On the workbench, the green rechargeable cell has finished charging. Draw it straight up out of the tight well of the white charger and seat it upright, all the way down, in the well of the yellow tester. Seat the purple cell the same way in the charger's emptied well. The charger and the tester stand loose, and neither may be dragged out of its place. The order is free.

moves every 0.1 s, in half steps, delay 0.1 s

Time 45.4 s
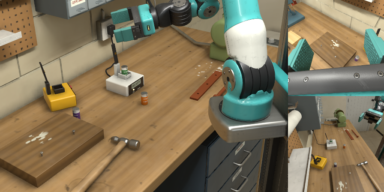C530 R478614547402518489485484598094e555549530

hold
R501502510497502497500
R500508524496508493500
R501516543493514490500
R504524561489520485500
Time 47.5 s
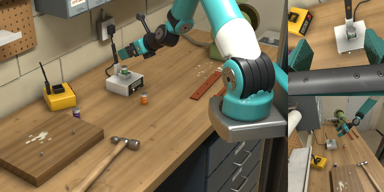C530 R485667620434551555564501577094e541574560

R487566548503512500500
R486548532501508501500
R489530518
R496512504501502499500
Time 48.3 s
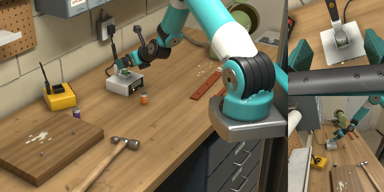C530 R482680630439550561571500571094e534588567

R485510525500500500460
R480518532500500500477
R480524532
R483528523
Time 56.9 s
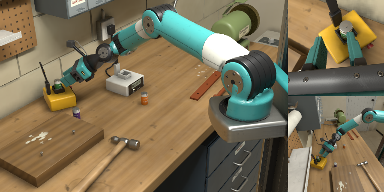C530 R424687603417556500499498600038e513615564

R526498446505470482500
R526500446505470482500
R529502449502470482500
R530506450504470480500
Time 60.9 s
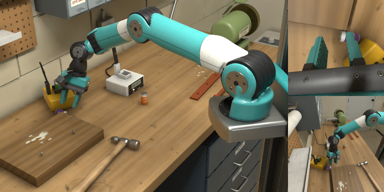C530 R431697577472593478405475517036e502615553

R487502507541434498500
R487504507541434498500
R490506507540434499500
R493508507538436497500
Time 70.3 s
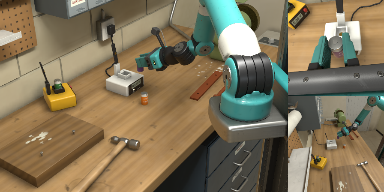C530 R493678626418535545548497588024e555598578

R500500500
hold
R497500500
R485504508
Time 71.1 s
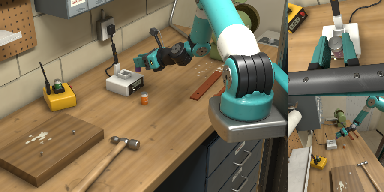C530 R490680630419534547550500587024e552600578

R461508522
R461510522
R465512518
R475512514
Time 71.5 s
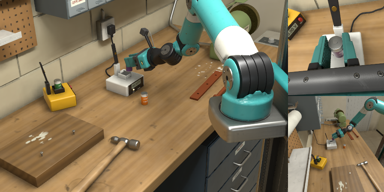C530 R481683635419534547550500587024e545605578

R484512509
R493508504
hold
R500500500
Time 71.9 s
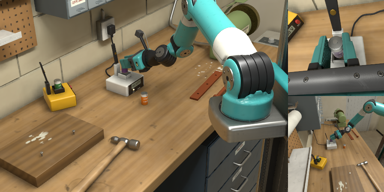C530 R477685637419534547550500587024e543608578

R500500500
hold
R500504500
R500508500
R500510500
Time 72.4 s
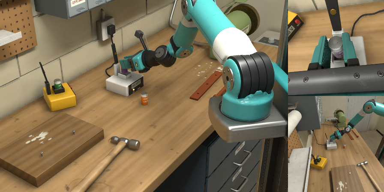C530 R477686637419534547550500587024e543609578

R501510499
R501510499
R500510500
R500510500
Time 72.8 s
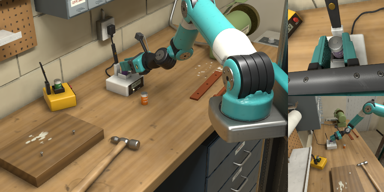C530 R477688637419534547550500587024e543611579

R500512500
R500510500
R500510500
R500510500
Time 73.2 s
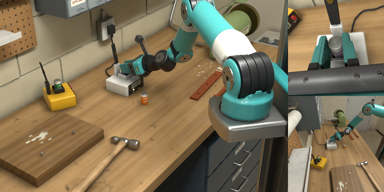C530 R477690637419534547550500587024e542613579

R500510500
R500500500
hold
hold
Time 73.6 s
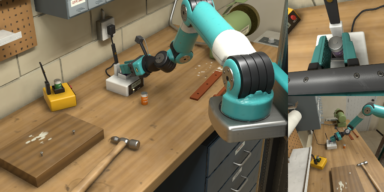C530 R477691637419534547550500587024e542614580

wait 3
R501500499500500500510
R501500499500500500508
hold
hold
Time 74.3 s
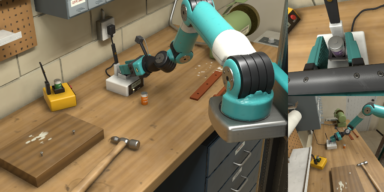C530 R477691637419534547550500587032e542614580

hold
R512494492
R526488484500500500540
R536478480500500500540
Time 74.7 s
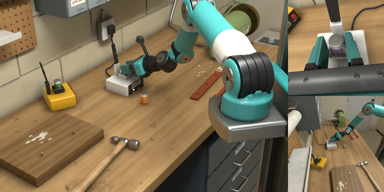C530 R479690636419534547550500587032e543613580

R538470479500500500540
R532452482500500500533
R526434484
R519434488
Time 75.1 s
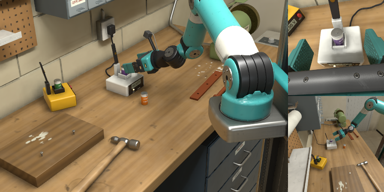C530 R486682632419534547550500586094e548605579

R515448492
R507470496
hold
hold
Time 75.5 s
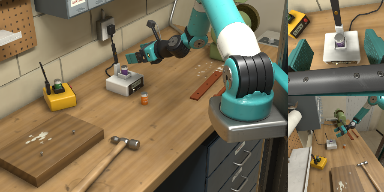C530 R489673630419534547550500586094e551594576

hold
hold
hold
hold
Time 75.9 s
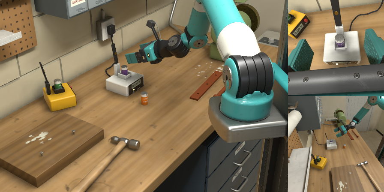C530 R489673630419534547550500586094e551594576

hold
hold
hold
hold
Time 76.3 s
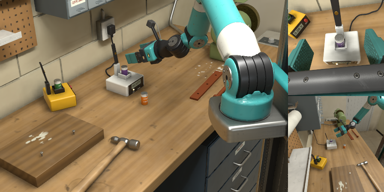C530 R488673630419534547550500586094e551594576

done
